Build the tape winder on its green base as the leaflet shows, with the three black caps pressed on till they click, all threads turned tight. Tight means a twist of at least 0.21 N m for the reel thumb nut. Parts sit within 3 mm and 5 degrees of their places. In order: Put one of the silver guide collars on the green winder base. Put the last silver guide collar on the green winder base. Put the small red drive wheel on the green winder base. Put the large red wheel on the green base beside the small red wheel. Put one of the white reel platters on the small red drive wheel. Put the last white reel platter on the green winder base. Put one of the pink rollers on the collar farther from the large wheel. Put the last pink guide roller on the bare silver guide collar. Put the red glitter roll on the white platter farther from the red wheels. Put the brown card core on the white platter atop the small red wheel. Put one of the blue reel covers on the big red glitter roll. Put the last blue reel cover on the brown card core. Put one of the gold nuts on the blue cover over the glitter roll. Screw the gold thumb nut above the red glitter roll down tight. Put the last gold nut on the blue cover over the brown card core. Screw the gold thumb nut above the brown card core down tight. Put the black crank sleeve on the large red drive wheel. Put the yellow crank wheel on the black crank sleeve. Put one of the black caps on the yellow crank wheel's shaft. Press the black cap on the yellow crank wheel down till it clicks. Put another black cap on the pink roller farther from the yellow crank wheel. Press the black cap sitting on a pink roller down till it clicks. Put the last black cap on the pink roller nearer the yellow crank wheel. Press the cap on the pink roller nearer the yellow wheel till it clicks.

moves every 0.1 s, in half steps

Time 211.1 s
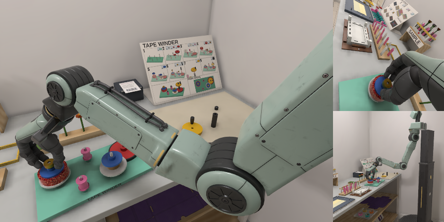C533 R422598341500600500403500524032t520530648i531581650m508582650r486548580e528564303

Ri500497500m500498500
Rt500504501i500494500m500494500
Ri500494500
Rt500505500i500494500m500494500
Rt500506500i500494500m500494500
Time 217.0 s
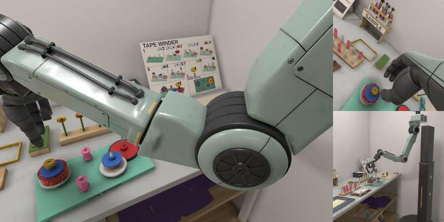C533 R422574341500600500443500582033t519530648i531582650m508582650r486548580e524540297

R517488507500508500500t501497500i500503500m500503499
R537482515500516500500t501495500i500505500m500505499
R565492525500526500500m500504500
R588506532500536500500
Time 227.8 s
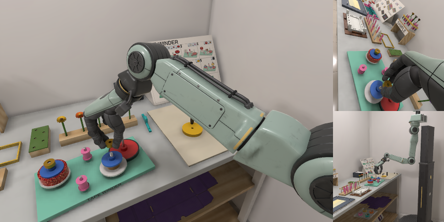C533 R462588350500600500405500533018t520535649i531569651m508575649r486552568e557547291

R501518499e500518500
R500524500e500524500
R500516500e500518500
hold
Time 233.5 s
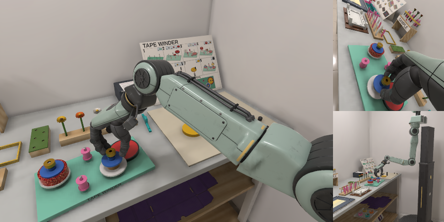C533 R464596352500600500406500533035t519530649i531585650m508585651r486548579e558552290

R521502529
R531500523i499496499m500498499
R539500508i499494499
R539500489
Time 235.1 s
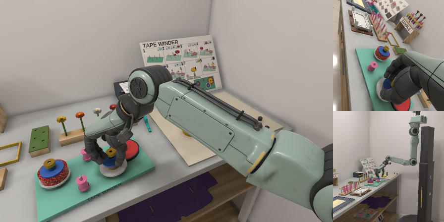C533 R462597344500600500406500533034t519530649i531582650m509586651r486548579e562552287

R499498538
R512498537m499499499
R514500536m499496498
R512500535m500495498
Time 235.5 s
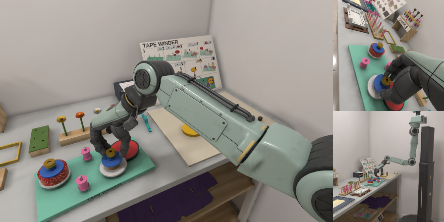C533 R464597352500600500405500533035t519530649i531585650m508584650r486548579e558552290

R521500532
R531502523i499495499
R538502506
R539500489i500494499
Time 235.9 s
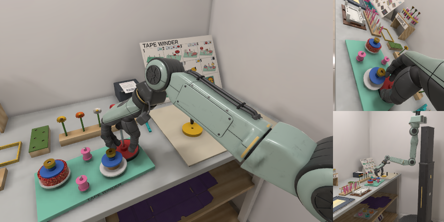C533 R470597356500600500406500533033t519530649i530583650m509582650r486548579e559552290

R528500475i500495499
R516502464
R502502460
R489502461
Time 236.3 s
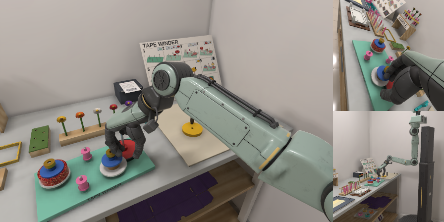C533 R473597349500600500406500533030t519530649i530578649m508582650r486548579e564552285

R485500462i501502501
R485502460i501503501
R478504463i500503501
R466506474m501507503
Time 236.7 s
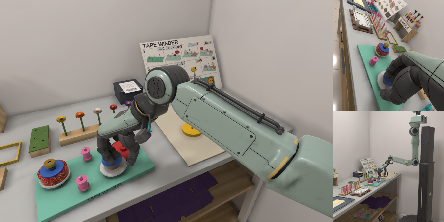C533 R470596342500600501406499534029t519530649i531581650m508576647r486548579e567552283

R461506492m501509504
R461506511m501510504
R470504527m500509503
R481500536m499506501
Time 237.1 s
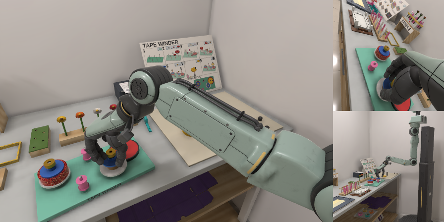C533 R462597344500600500405500533034t519530649i531581650m509586651r486548579e562552287

R498498540
R511498536m499499500
R510500520m500496499
Rm500495499
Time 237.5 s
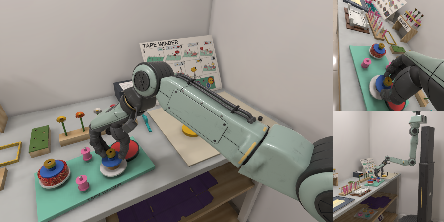C533 R464597350500600500406500533035t519530649i531582650m508586651r486548579e559552290

R500500503
Ri500499499m500496498
R501500504m500496498
R506500516
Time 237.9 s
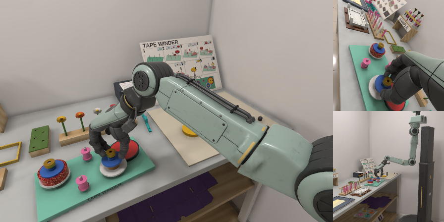C533 R464597350500600500406500533033t519530649i531583650m508582650r486548579e559552290

R511498530i499498500m500497499
R521498532m500499500
R531500523i498495499m500501501
R538500506i499494499
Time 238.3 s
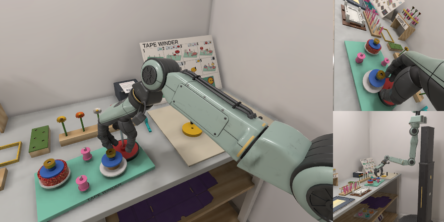C533 R468597356500600500406500533033t519530649i530583650m508581650r486548579e558552291

R539500489i499494499
R528500475i500496499
R516502464i500498499
R502500463i501501500
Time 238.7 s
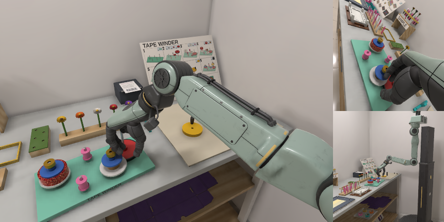C533 R474597352500600500406500533030t519530649i530578649m508581650r486548579e564552285

R489502464i501503501
R486500464i501503501
R486502464i501503501
R476504465m501504501
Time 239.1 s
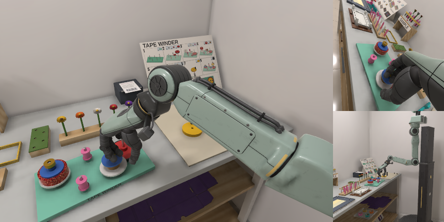C533 R472596344500600501406499534029t519530649i531581650m507576648r486548579e567552283

R466506474m502507502
R459506494m502509503
R461504511m501509503
R470502527m500509503
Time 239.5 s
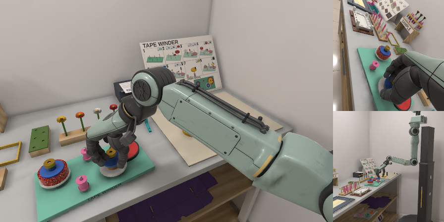C533 R464597342500600500406500533032t519530649i531582650m509582650r486548579e563552286

R482500537
R498500540
R511500539m499499499
R514500536m499496499
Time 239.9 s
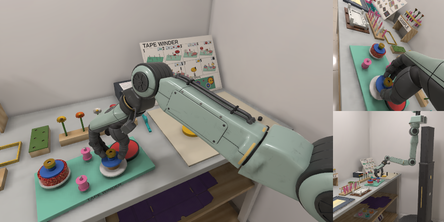C533 R463597350500600500406500533035t519530649i532583650m508586651r486548579e559552290

R512500535m500495499
R521500532i499498499
R533500524i498496499
R539500508i498494499
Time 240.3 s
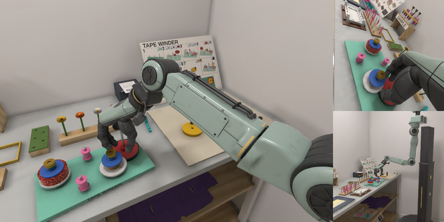C533 R468597356500600500406500533034t519530649i531585650m509582650r486548579e558552291

R537500491
R528500475i500496499r500500501
R517500466
R501502462
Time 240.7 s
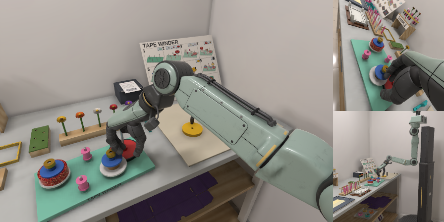C533 R474597351500600500406500533031t519530649i530579649m509582650r486548580e564552285

R488502463i501501501
R488500463i501503501
R490504458m500501500
R478504463m501504501
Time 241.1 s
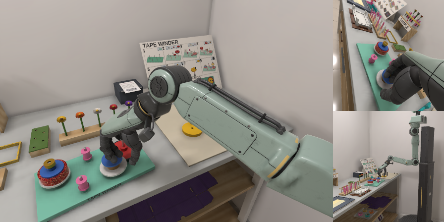C533 R472597344500600501406499534029t519530649i531581650m508577649r486548580e567552283

R465506473i500501500m501506501
R456504493m501507502
R458504513m500507502
R470500530m500502501
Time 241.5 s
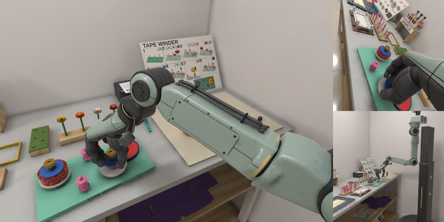C533 R463597342500600500406500533033t519530649i531582650m509583650r486548580e563552286

R487498536
R502498538m500499499
R512500537m499497499
R515502538
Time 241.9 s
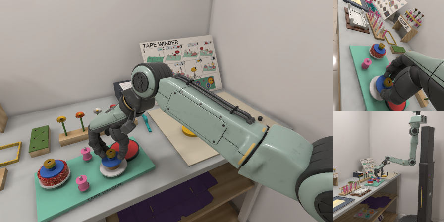C533 R463597350500600500406500533033t519530649i531582650m508584650r486548580e559552290

R514500536m499496499
R521500529m500498500
R533500522i499496499m501500500
R538500506i499495499m500501500
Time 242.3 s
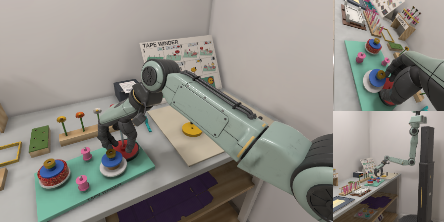C533 R468597356500600500406500533033t519530649i531584650m508581650r486548580e558552291

R537500491
R531500475i500496500
R519502464i500496500
R501502462
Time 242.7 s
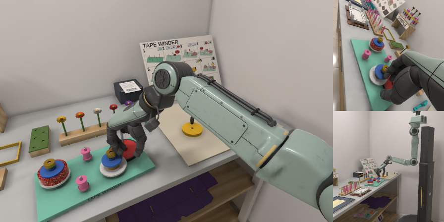C533 R474597352500600500406500533031t519530649i530579650m508582650r486548580e564552285

R487502461i500501500
R487500461i501503500
R490502458m501501501
R477506459i500502500
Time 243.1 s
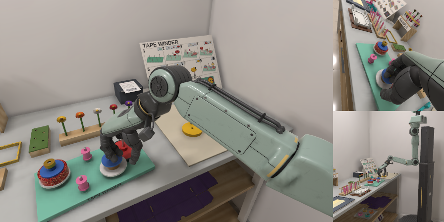C533 R472597343499600501406499534029t519530649i531581650m507577648r486548580e567551283

R465506470m502505502
R457506491m502508503
R457506512m502509503
R470502530m500502500
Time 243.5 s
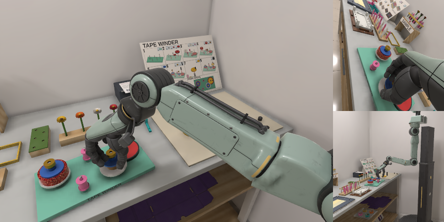C533 R463598342500600500406500533033t519530649i530581650m509584651r486548580e563552286

R487498536
R502498536m499498499
R512498535m499496499
R512500522
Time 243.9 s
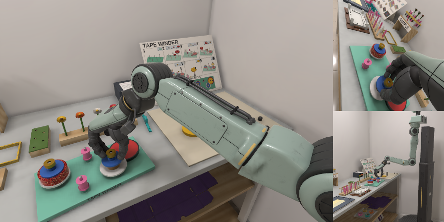C533 R463597350500600500406500533033t519530649i531582650m508584650r486548580e559552290

R504502507m499495499
Ri500499500
hold
R504500502i500498500
R506498516
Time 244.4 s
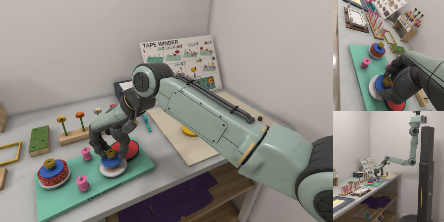C533 R463597350500600500406500533033t519530649i531583650m508582650r486548580e559552290

R510498529i500497500
R521500529m501500500
R531500523i499495499m500501500
R538500506i499494499
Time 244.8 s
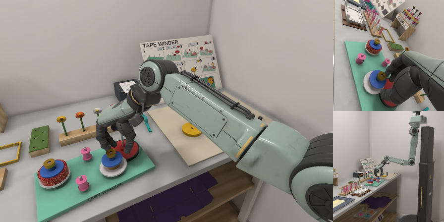C533 R467597356500600500406500533033t519530649i531585651m508581650r486548580e558552291

R539498489i499493499m500501500
R531502475r500500499
R519502464
R501500462
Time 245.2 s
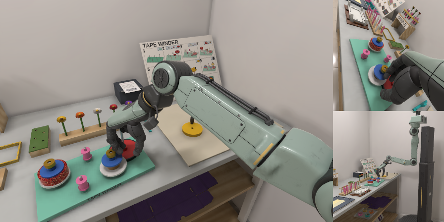C533 R474597352500600500406500533030t519530649i530577650m508582650r486549580e564552285

R488500463i500502500
R488500463i500504500
R490504458
R478506458
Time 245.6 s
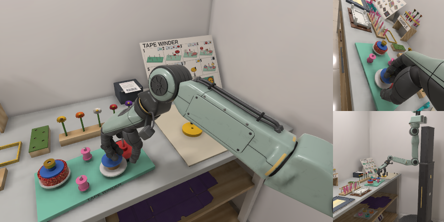C533 R472597344499600501406499534029t519530649i530581650m507577648r486549579e567551283

R465506470m502506502
R458506492m502507503
R458504513m501508503
R470500530m500501500
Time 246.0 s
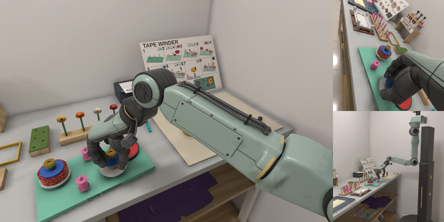C533 R464598341500600500406500533033t519530649i530581650m509583650r486549579e563552286

R487500536
R501498537m499498499
R511498536m499496499
R514500536m499496499
